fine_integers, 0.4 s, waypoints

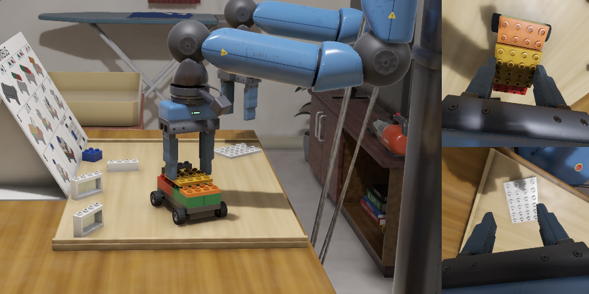R 273 -219 104, 0 0 -100, -60 80 0, 62. L 401 175 91, 0 0 -100, 92 40 0, 56. Base. Camera 450 1410 482, -8 -96 -27, -100 8 2
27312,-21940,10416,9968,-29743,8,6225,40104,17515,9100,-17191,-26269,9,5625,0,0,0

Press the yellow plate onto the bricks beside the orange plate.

27321,-21943,10414,9967,-29743,8,6225,40005,17472,7309,-17142,-26202,23,4526,-6,-4,0
